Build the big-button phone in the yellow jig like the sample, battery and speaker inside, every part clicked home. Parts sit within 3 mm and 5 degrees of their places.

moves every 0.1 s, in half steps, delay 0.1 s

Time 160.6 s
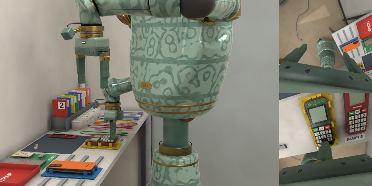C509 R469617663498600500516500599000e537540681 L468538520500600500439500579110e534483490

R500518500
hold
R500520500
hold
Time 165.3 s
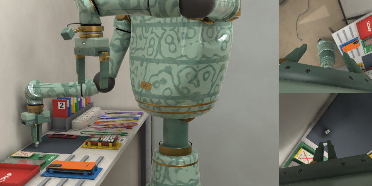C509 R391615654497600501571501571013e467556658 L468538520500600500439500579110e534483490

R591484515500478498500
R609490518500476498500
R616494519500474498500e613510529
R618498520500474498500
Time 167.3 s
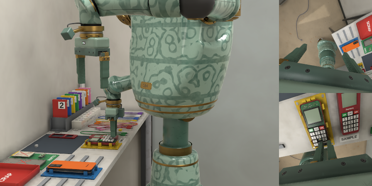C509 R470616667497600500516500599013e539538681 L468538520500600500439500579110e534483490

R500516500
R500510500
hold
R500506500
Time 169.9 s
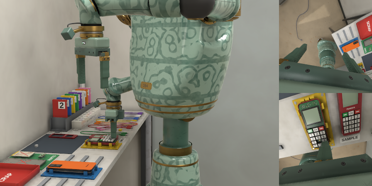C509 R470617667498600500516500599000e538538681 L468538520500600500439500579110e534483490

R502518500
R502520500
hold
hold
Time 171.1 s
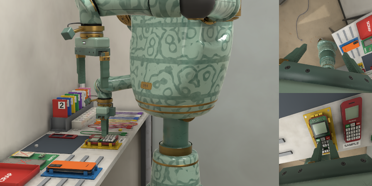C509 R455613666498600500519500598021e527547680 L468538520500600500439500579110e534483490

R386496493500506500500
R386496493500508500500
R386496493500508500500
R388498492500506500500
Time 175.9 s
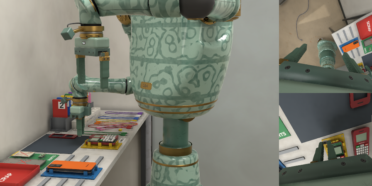C509 R441612663498600500522500597013e518552677 L468538520500600500439500579110e534483490

R613506503500492498500
R597506502500494498500
R569508501500496500500
R540510501500496500500
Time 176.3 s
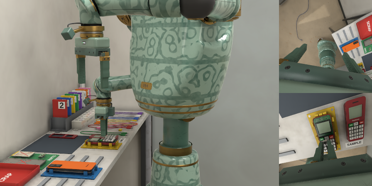C509 R464613663498600501517500599013e535542679 L468538520500600500439500579110e534483490

R518508501
R506502501
hold
hold
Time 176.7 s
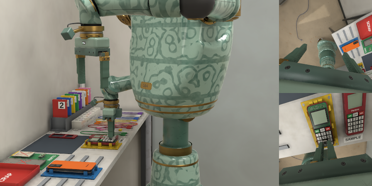C509 R467614663498600500516500599013e537540680 L468538520500600500439500579110e534483490

R500506500
R500512502500502500500
R500516502
R500516500
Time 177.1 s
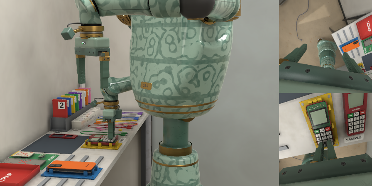C509 R467616663498600500517500599013e536541680 L468538520500600500439500579110e534483490

R500510500
R500506500
hold
hold
R500506500500500502510
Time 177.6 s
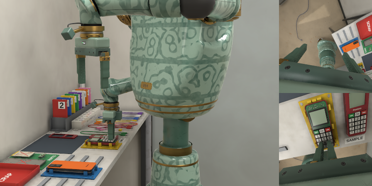C509 R467617663498600500517500599013e536541680 L468538520500600500439500579110e534483490

R500506500500500502509
R500506500500500500500
hold
R500500500
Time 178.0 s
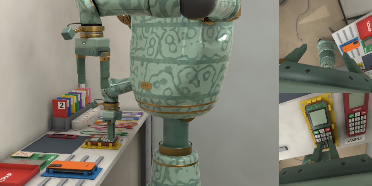C509 R467617663497600500516500599021e536541680 L468538520500600500439500579110e534483490

R500490500
R498486500
R494488501500498500500
R492494501
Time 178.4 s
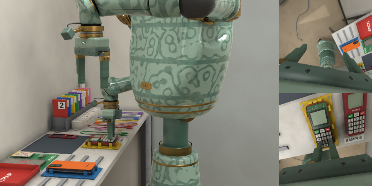C509 R467615663497600500516500599022e536541680 L468538520500600500439500579110e534483490

hold
hold
R502498500500500498479
hold
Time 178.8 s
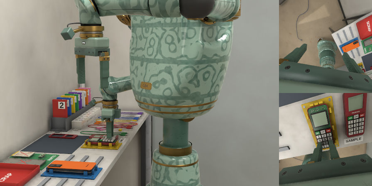C509 R466615663498600501516500599013e536541680 L468538520500600500439500579110e534483490

R500500500
hold
hold
R500506500
R500514500
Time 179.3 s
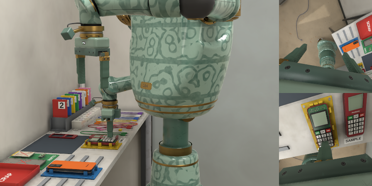C509 R466615663498600501516500599000e535541680 L468538520500600500439500579110e534483490

R500516500
R500516500
R500516500
R500518500
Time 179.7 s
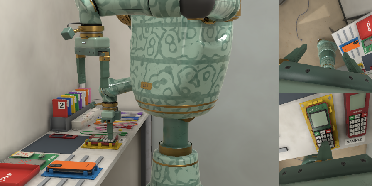C509 R466617663498600501516500599000e535542680 L468538519500600500439500579110e534483490

R500520500
hold
hold
R500506500
R498492502
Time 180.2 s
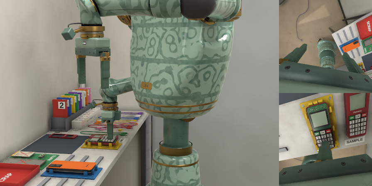C509 R466617663498600501516500599000e535542680 L469538519500600500439500579110e534483490

R488482508
R473478518500500502540
R447482536500502502540
R424488552500502500540
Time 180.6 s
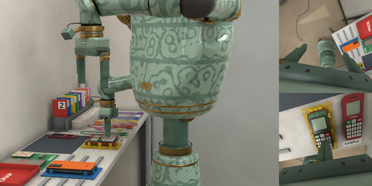C509 R460613667498600500516500599031e531544682 L468538519500600500439500579110e534483490

R409494562500502498533
R402496565500502500500
R402496567
R401496569500502500500
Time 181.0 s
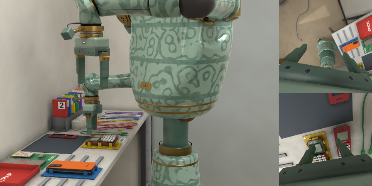C509 R440613681498600500517500599064e513549689 L468538520500600500439500579110e534483490

R399500568500504500500
R400504567
R407510562
R418516557502502502500
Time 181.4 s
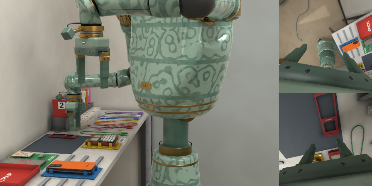C509 R421613693499600500519500598064e497550694 L468538520500600500439500579110e534483490

R440528543
R465536525
R486526510
hold
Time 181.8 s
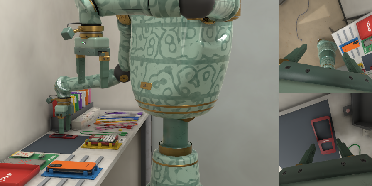C509 R409620701499600501520500598064e481549695 L468538520500600500439500579110e534483490

hold
R502500500
R502502500
R500512500
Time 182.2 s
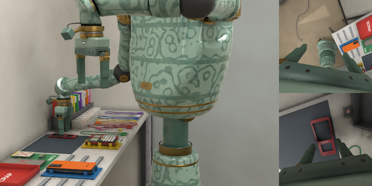C509 R409620701498600501520499598064e481549695 L468538520500600500439500579110e534483490

R500522498
R500520498
R502514500
R502508500
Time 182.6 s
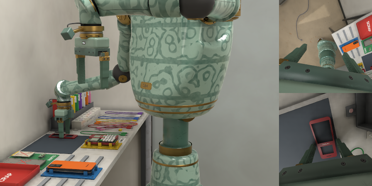C509 R409624701498600501520499598064e480549694 L468538520500600500439500579110e534483490

R502504500500500500488
R500500500
hold
hold
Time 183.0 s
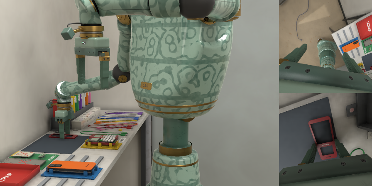C509 R409624701498600501520499598055e480549694 L468538520500600500439500579110e534483490

R500496500
R500486500500500500495
R502474500
R504470499500496500500
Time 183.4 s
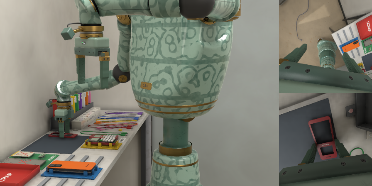C509 R409622701498600501520499598055e480549695 L468538520500600500439500579110e534483490

R507472497500488500500
R510474491500478500500
R516478488500468498500
R523482484498456498500
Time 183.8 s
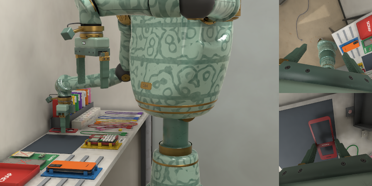C509 R411617699498600501508499600055e483548697 L468538520500600500439500579110e534483490

R528486480498446500500
R533488475500434500500
R539490470500424500500
R542494468500420500500
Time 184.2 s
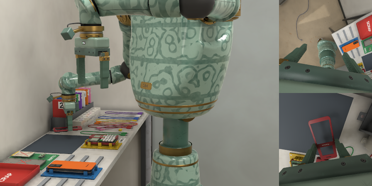C509 R419613694498600501458498591055e490544703 L468538520500600500439500579110e534483490

R542496468498420498500e527482521
R540498468498420498500
R540498468500420500500
R539500470500420500500
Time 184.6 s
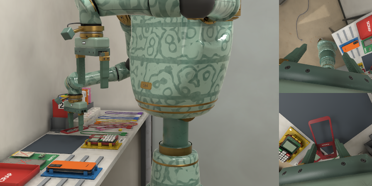C509 R428613687498600501414498551055e496540708 L468538520500600500439500579110e534483490

R541500470498420500500
R541500470498420500500e511478522
R539500470500420500500e507480519
R540500468500420500500e501478520
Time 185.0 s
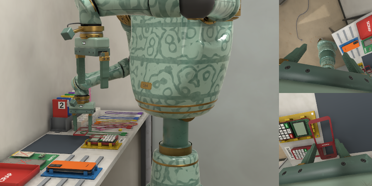C509 R436613680498600500400499493055e498535713 L468538520500600500439500579110e534483490

R540500468500420498500e496478522
R540500468500418498500e492478521
R540502468498418500500
R540502468498420500500
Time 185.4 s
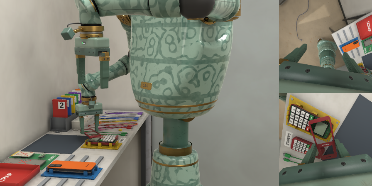C509 R445613673499600500422499437055e496530717 L468538520500600500439500579110e534483490

R541502470500422500500
R535502471500428500500e482486511
R530502477498440500500e485492508
R523504482498454500500e485494506
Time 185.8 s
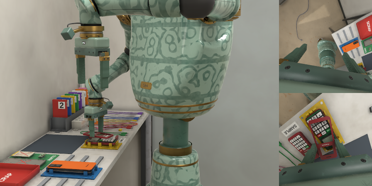C509 R453614667499600499464499407055e492527720 L468538520500600500439500579110e534483490

R518504487500464500500e485496504
R512504490500476500500e490500498
R507506493500486500500e494502499
Re496502499
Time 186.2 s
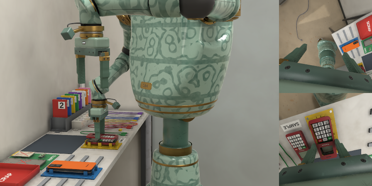C509 R456615665499600499482499402055e490527720 L468538520500600500439500579110e534483490

hold
hold
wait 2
R498502500498500498500
R496506499499498496500
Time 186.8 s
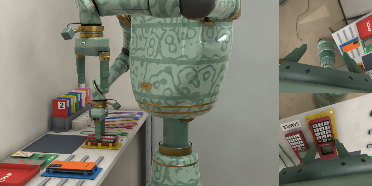C509 R456616665500600499484499401055e489527720 L468538520500600500439500579110e534483490

R498508500
R500512500500500498500
R502512500
R502512500
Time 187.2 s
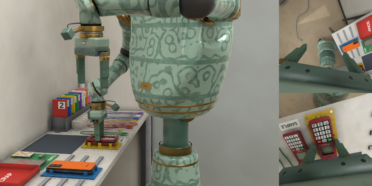C509 R455618665501600499484499401055e488528720 L468538520500600500439500579110e534483490

hold
hold
hold
R500502500
R500496500
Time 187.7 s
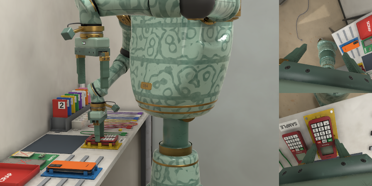C509 R455618665501600499484499401055e488528719 L468538520500600500439500579110e534483490

hold
R500498502
R502504502
R502508500
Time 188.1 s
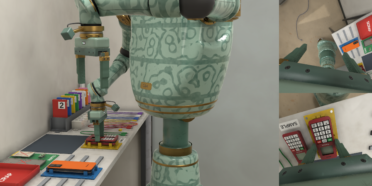C509 R455618665501600499484499401055e488528720 L468538520500600500439500579110e534483490

R500506500
R500502500
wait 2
R500502500500500500510
hold
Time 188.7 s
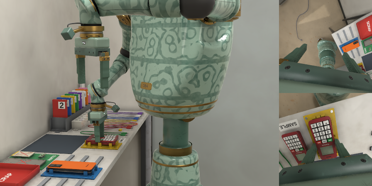C509 R455619665501600499484499401055e488528719 L468538520500600500439500579110e534483490

hold
hold
R500492500
R500482500e505494505
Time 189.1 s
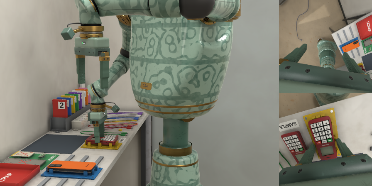C509 R455619665501600499484499401065e488528719 L468538520500600500439500579110e534483490

R498480500
R496488501502500502500
R491494503501498504500
hold
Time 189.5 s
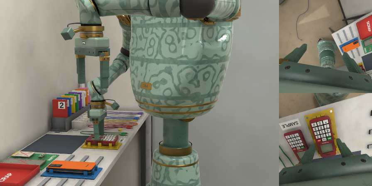C509 R455616665500600499485499401065e488527720 L468538520500600500439500579110e534483490

hold
hold
R502500500500500500460
R500500500500500500460
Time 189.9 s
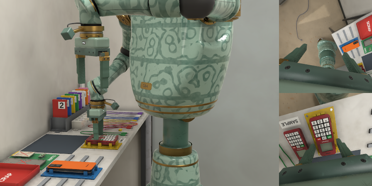C509 R454616665499600499485499401063e488527720 L468538520500600500439500579110e534483490

R500500500500500500460
R500500500500500500468
hold
hold
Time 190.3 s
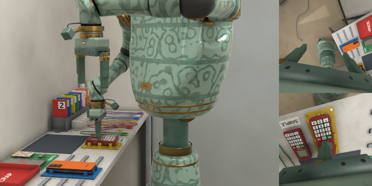C509 R454616665499600499485499401000e488527720 L468538520500600500439500579110e534483490

R500502500
R500510500
R502516500
R500516500
R500518500
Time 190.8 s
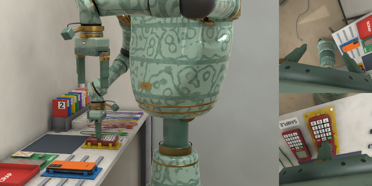C509 R454618665499600499485499401000e488528720 L468538520500600500439500579110e534483490

R502522500
R502524500
hold
hold
R502508500
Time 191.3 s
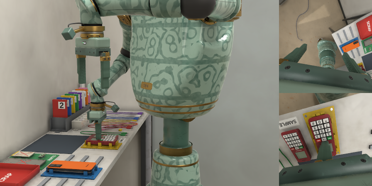C509 R454618665499600500485500401000e488528719 L469538520500600500439500579110e534484490

R502486500
R502442500e501470520
R502404500500500502540e495450532
R506418499500500500540e493456527
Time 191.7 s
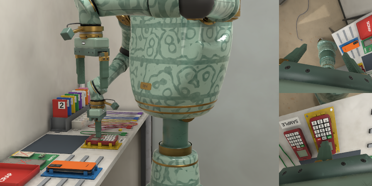C509 R454613665500600499485499401000e488526721 L468538520500600500439500579110e534483490

R506452499500500500540
R506480499500500500540
R508494499500500498540
R510500500500500498538
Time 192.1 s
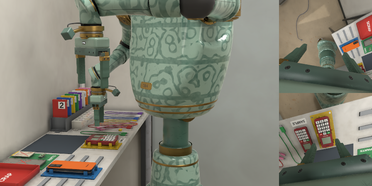C509 R456601665499600499485499401083e487519725 L468538520500600500439500579110e534483490

R508500499
R506500499
R504498499
hold
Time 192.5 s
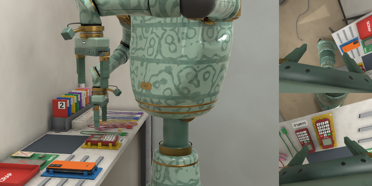C509 R457601665500600499485499401110e488519725 L468538520500600500439500579110e534483490

hold
hold
hold
hold
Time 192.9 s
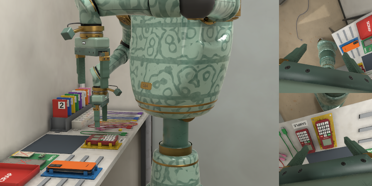C509 R458601665500600499485499401110e488519725 L468538520500600500439500579110e534483490

hold
hold
hold
hold
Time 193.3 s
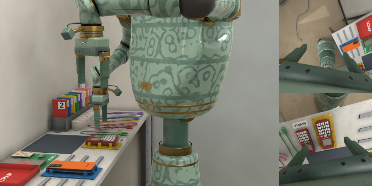C509 R457601665500600499485499401110e488519725 L468538520500600500439500579110e534483490

done
